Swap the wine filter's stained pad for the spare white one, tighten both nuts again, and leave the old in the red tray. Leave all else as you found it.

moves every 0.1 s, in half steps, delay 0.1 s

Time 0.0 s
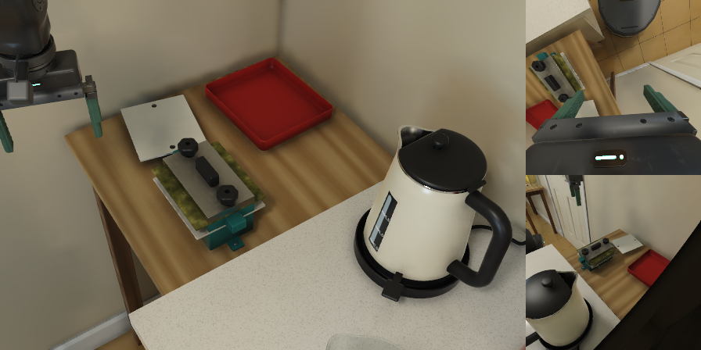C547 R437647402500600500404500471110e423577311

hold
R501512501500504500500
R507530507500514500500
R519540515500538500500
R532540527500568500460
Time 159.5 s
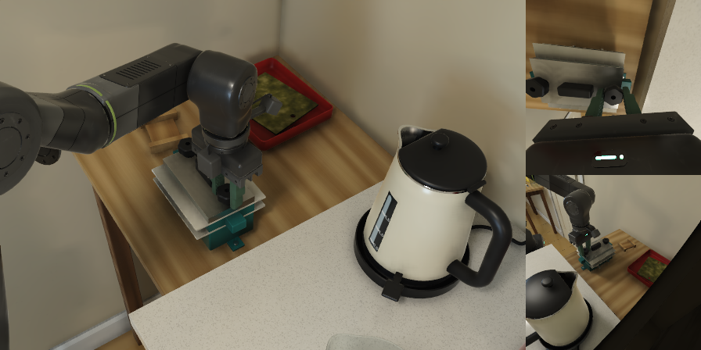C547 R497685410500600500556500417033e445588343

R499498499500618500500
R500498497500618500500
R500498497500616500500
R500498497500618500500
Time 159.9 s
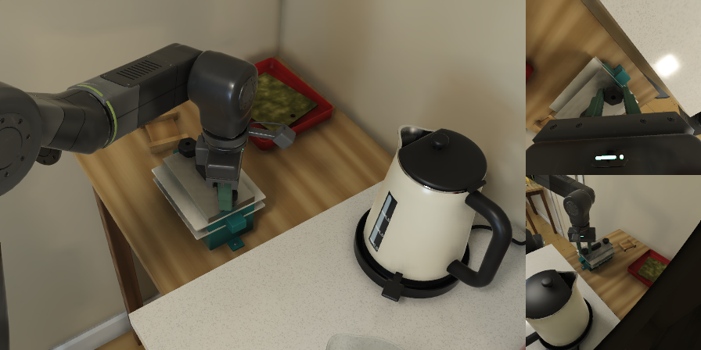C547 R497685410500600500471500404033e445588343

R500498497500618500500
R499498499500618500500
R499498499500618500500
R499498499500618500500
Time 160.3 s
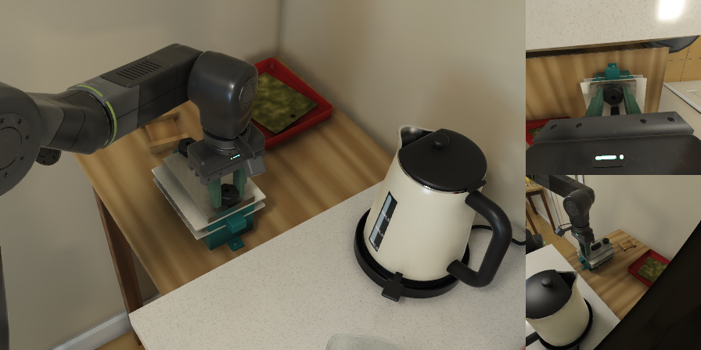C547 R497685410500600500408500462033e445588343

R500498497500616500500
R500498497500616500500
R500498497500618500500
R500498497500618500500
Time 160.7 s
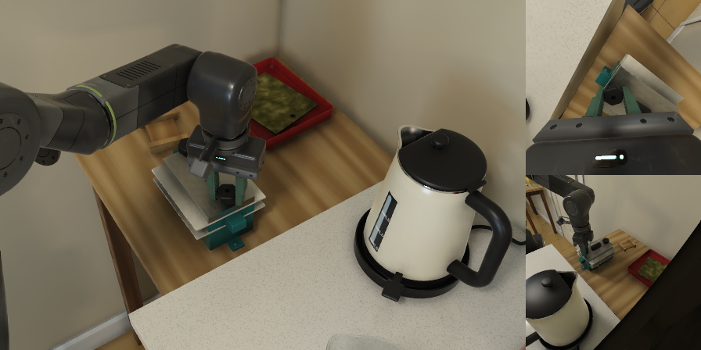C547 R497685410500600501412500547033e445588343

R497498497500618500500
R497498497499618501500
R497498497499618501500
R500498497500618500500
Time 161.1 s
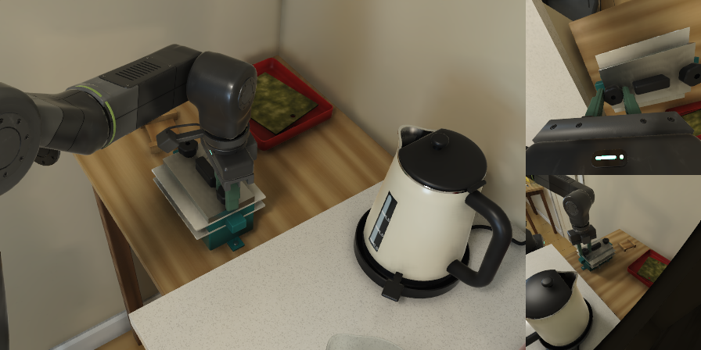C547 R497685410500600500481500598033e445588343

R500498497500618500500
R500498497500618500500
R500498497500618500500
R499498499500618500500
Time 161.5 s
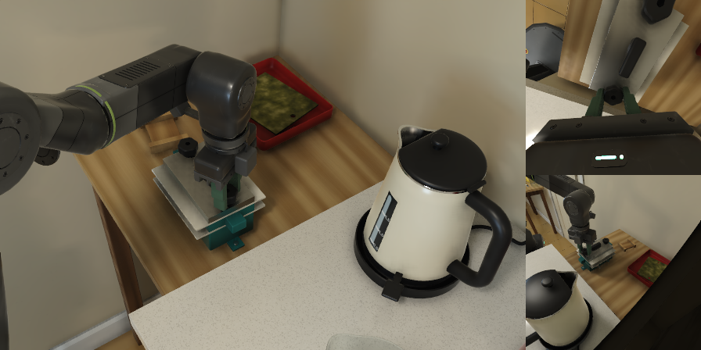C547 R497685410500600500564500577033e445588343

R499498499500616500500
R499498499500616500500
R499498499500610500510
R500498497500570500500
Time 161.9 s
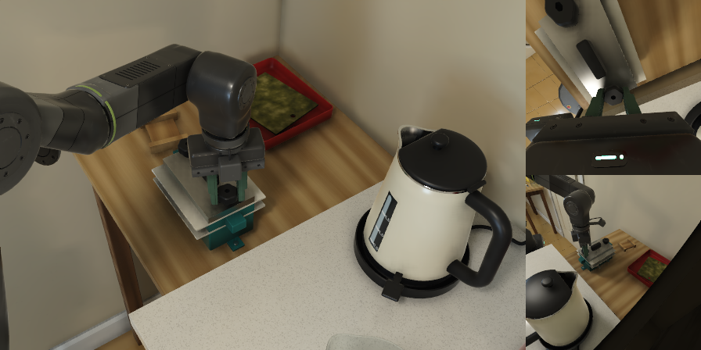C547 R497685410500600500600500500033e445588343

hold
hold
R497498497
hold
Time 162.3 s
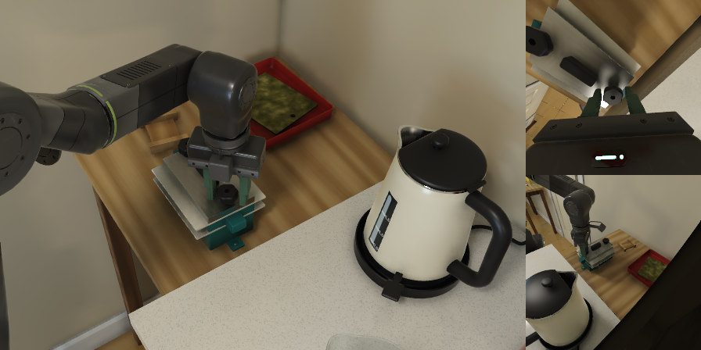C547 R498685410500600500598500480043e445588343

R499498499501492501500
R499500499501452501500
R499500499500408500500
R499498499500386500500
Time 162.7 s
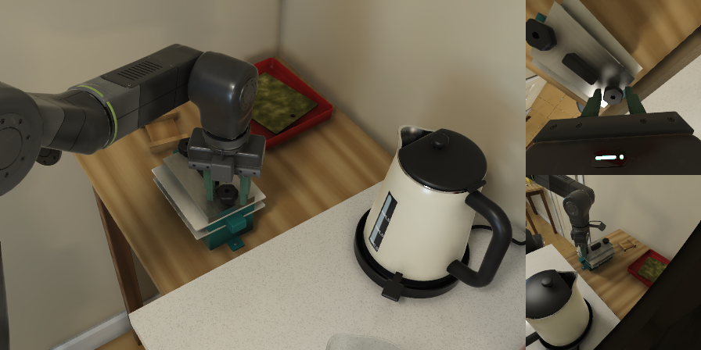C547 R497686410500600500600500505043e445588343

R499498499500382500500
R499498499500382500500
R497498497500382500500
R498498496500382500500
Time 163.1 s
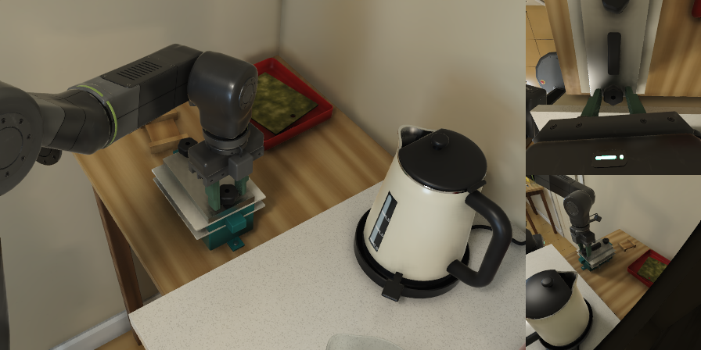C547 R497685410500600500560500580043e445588343

R500498497501384501500
R499498499501384501500
R499500499500382500500
R499498499501382499500
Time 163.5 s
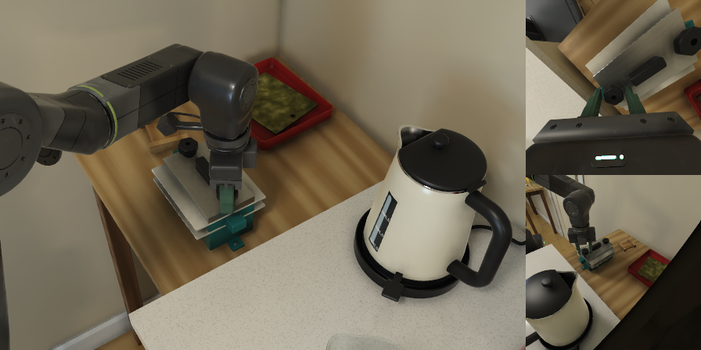C547 R497685410500600500476500597043e445588343

R499498499500382500500
R499498499500382500500
R499500499500382500500
R499498499500384500500
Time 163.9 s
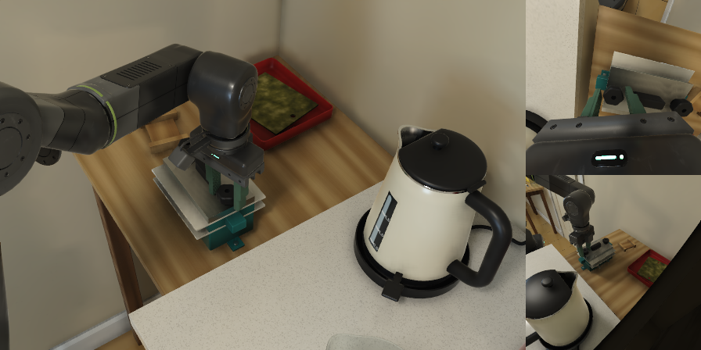C547 R497685410500600500409500542043e445588343

R499498499500384500500
R499498499500382500500
R498498496500382500500
R498498496501382499500
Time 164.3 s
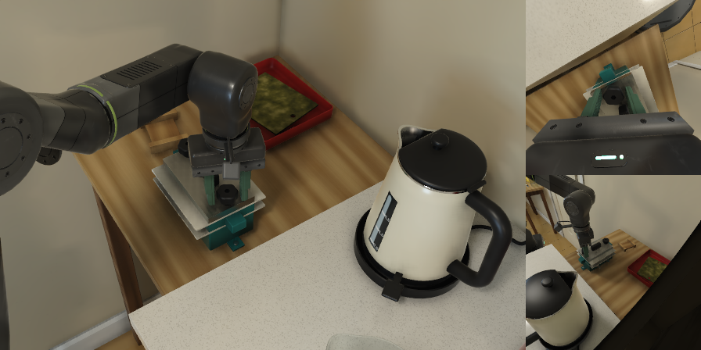C547 R497685410500600500410500457043e445588343

R499498499503382500500
R499498499500384500500
R499500499500384500500
R499500499500382500500
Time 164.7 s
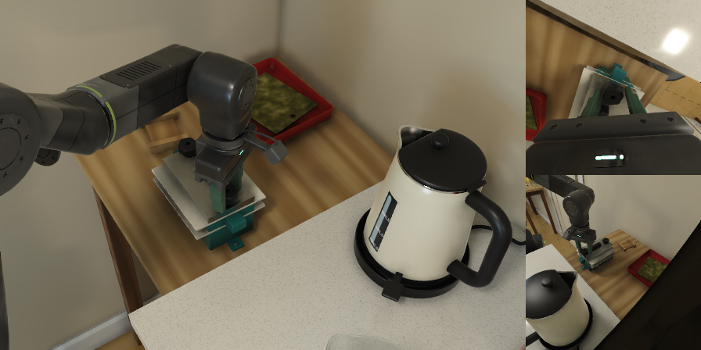C547 R497685409500600500476500403043e445588343

R499498499500382500500
R499498499500382500500
R499498499500390500483
R499498499500432500500
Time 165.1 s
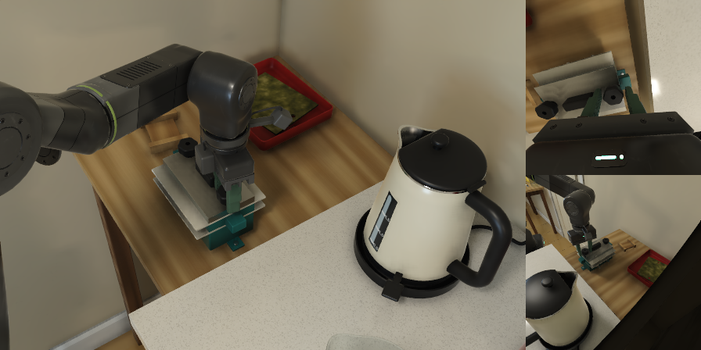C547 R497685410500600500560500420043e445588343

hold
hold
hold
hold
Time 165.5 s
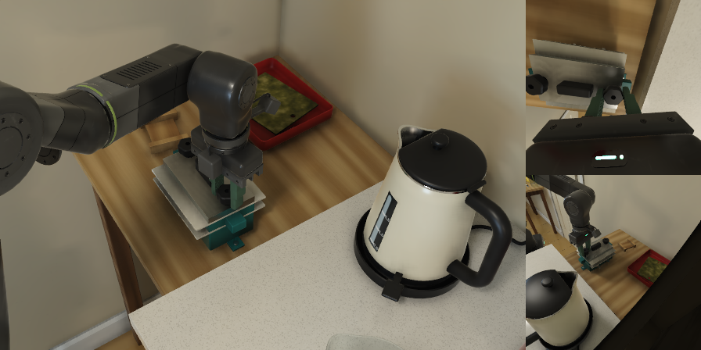C547 R497685410500600499574500433033e445588343

R500498497501500499492
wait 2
R499498499501548499500
R499498499501598499500
R499498499501616499500
R500498497501616499500
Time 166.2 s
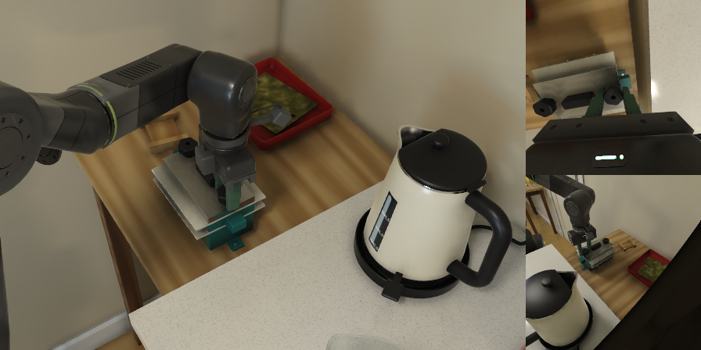C547 R497685410500600500526500403033e445588343

R500498497501618499500
R500498497501618499500
R500498497501618499500
R500498497501618499500
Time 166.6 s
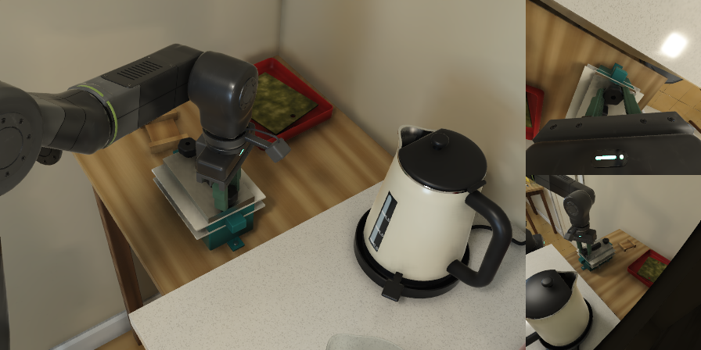C547 R497685410499600500441500419033e445588343

R500498497499618499500
R500498497499618499500
R500498497499616499500
R498498496499616499500
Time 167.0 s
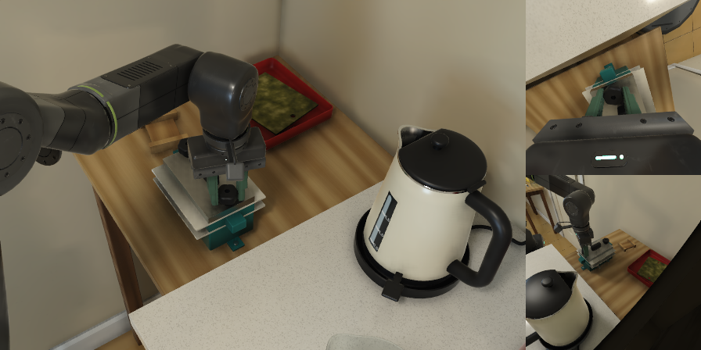C547 R497686410499600501400500494033e445588343

R498498496499618499500
R498498496499618499500
R498498496499618499500
R498498496497618500500
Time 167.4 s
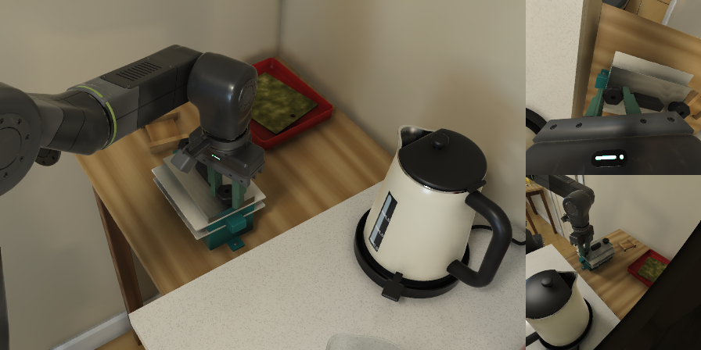C547 R497686410500600501432499573033e445588343

R498498496499618501500
R498498496499618501500
R498498496499618501500
R497500497499618501500
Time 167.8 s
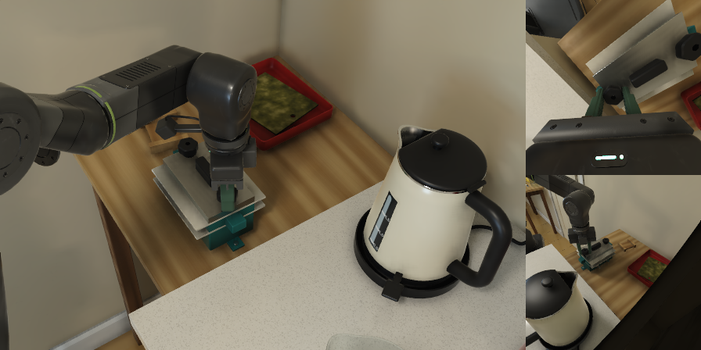C547 R497686410501600501514499599033e445588343

R497500497499616501500
R497500497499616501500
R497500497499618501500
R497500497500618503500
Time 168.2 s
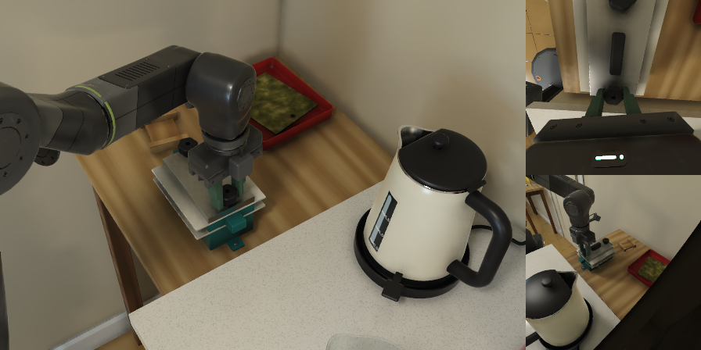C547 R497686410501600500585499552033e445588343

R499500499500618503500
R499500499501610501510
R499498499501568501500
R499498499500524503500
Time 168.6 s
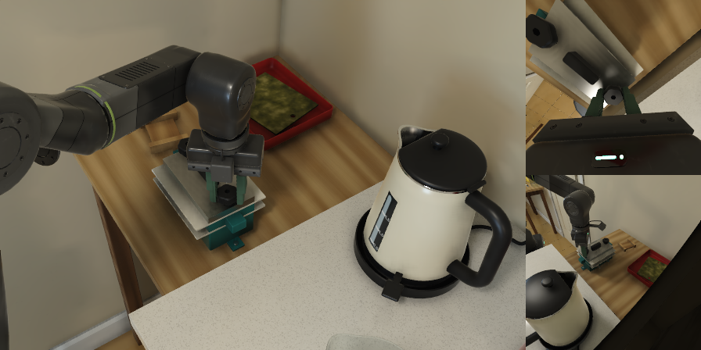C547 R497686410501600500598499482033e445588343

hold
R499500499500492500500
R499498499501452499500
R499498499500408500500
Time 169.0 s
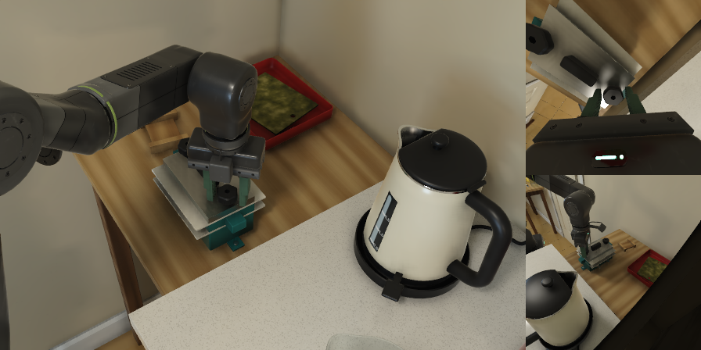C547 R497686410500600500600500495043e445588343

R498498496500388500500
R499498499501384501500
R499498499501384501500
R499500499500384500500
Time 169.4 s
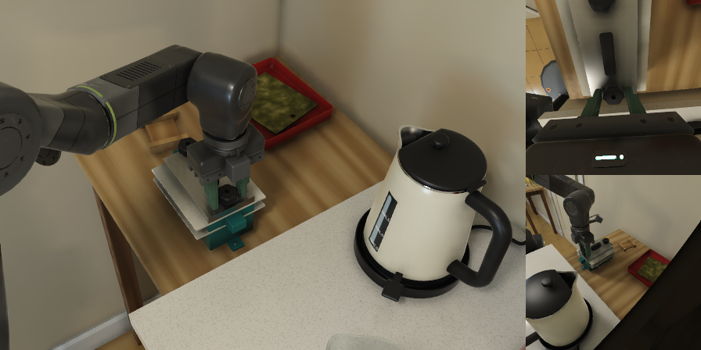C547 R497686410500600500569500572043e445588343

R499498499500384500500
R499498499500384500500
R500498497500386500500
R500498497500386500500
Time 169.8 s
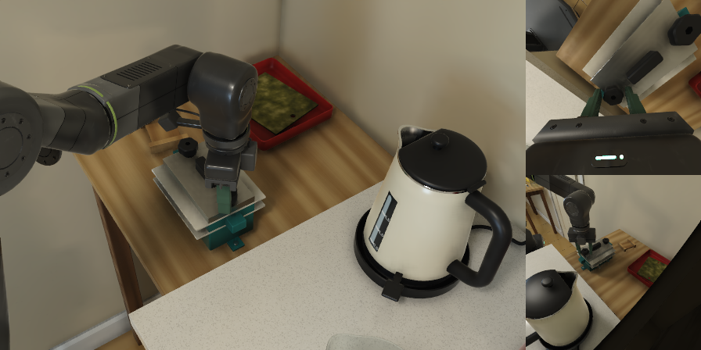C547 R497686410500600500490500599043e445588343

R499498499500384500500
R497498497500392500483
R497498497500432500500
R499498499
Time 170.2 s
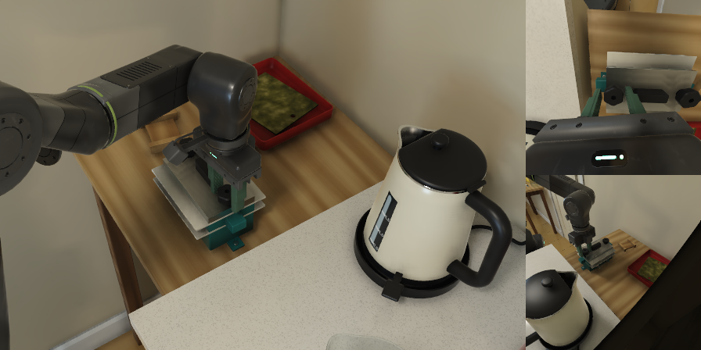C547 R497686410500600500426500568034e445588343

hold
R499500499500500500500
R499500499500500500492
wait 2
R499500499500548500500
R499500499500594500500
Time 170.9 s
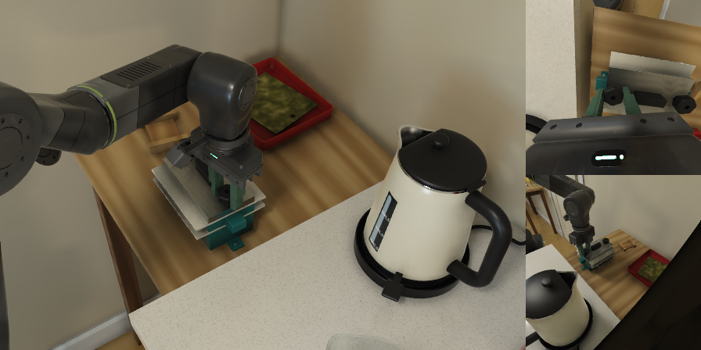C547 R497686410500600500435500576033e445588343

R500500497500612500500
R500500497500612500500
R500500497500612500500
R500500497500614500500
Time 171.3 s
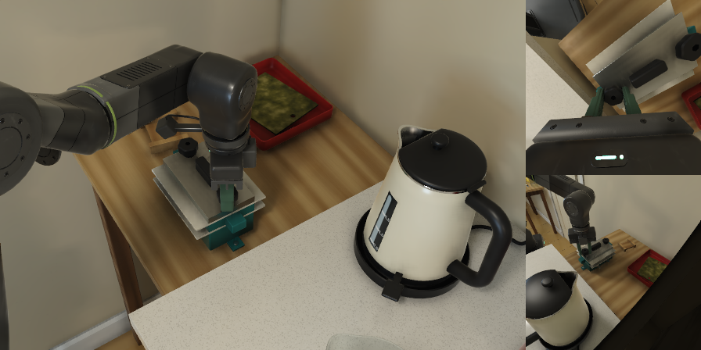C547 R497686410500600500514500599033e445588343

R500500497500614500500
R500500497499614499500
R500500497499612499500
R500500497500610500500
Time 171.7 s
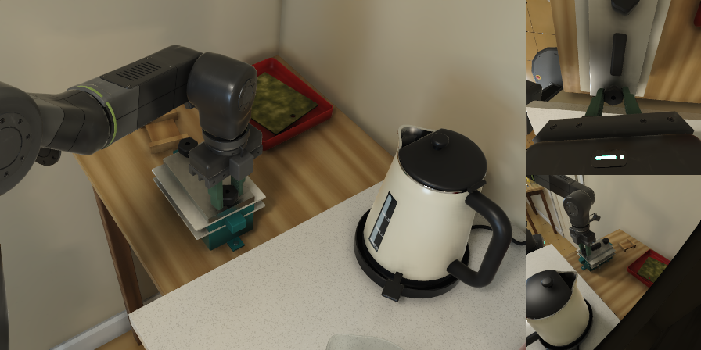C547 R497686410500600500584500555033e445588343

R498500496500596500500
R498500496500578500500
R498500496500570500500
R498500496499566501500
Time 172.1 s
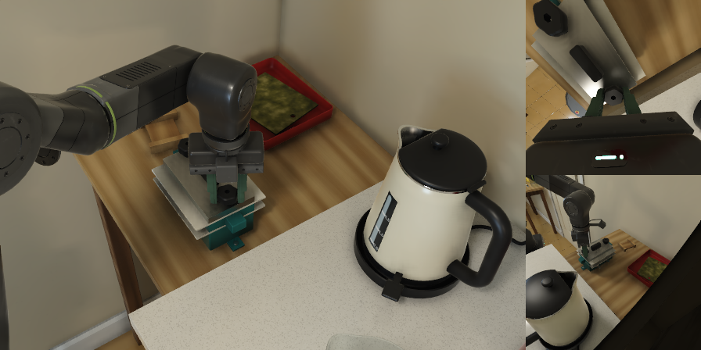C547 R497686410500600501600500495033e445588343

R498500496499542501500
hold
R498500496500506500500
hold
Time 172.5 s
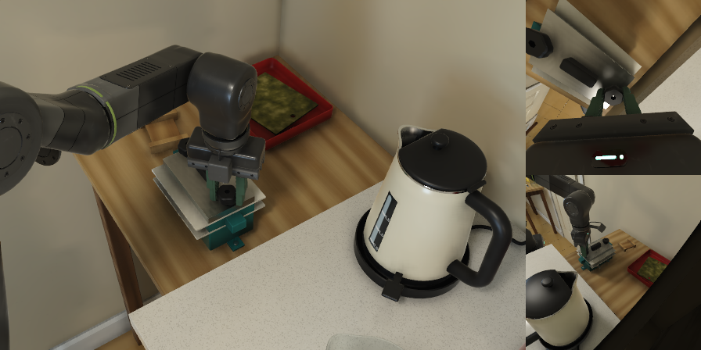C547 R497686410500600500598500478033e445588343

hold
R498500496500504500510
hold
hold
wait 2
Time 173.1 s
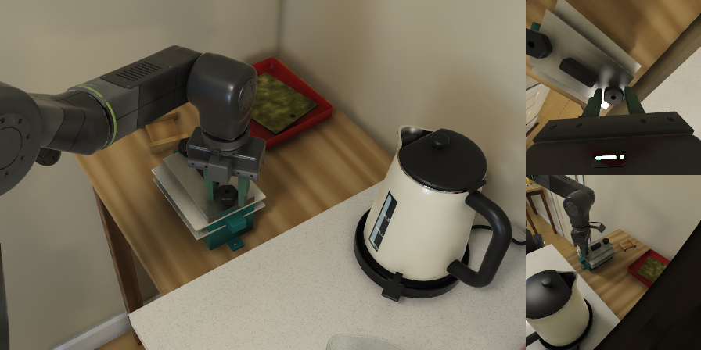C547 R497686410500600500597500477043e445588343

hold
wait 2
R497498500
hold
hold
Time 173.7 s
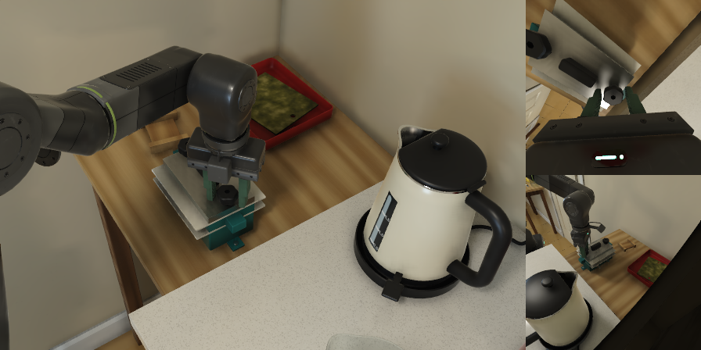C547 R497686410500600500597500476043e445588343

hold
R499474499500500500540
R497448497500500500540
R491422492500500500540
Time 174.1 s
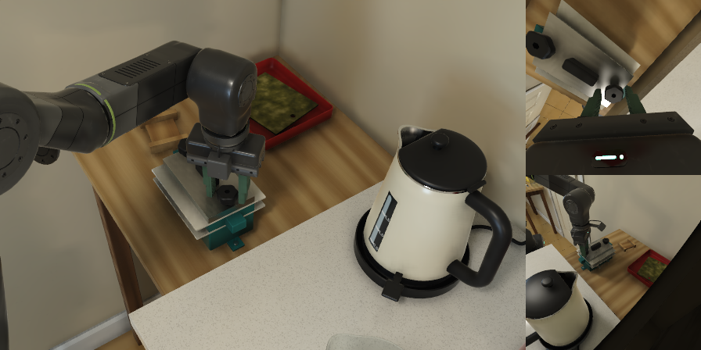C547 R497681410500600500597500476043e444587341

R483408486500500500540
R472412480500500500540
R464428474500498500537
R468448478
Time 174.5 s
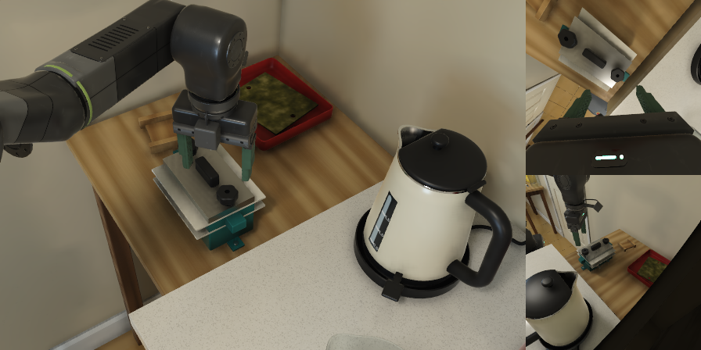C547 R492663406500600500597500476083e439582333

R480466484
R490484490
hold
hold
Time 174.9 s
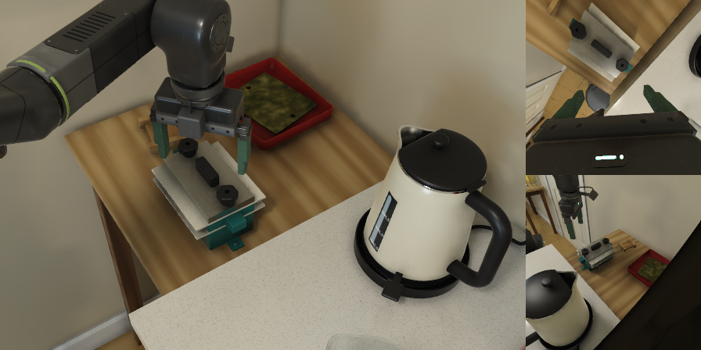C547 R489658404500600500597500477110e437581329

hold
hold
hold
hold
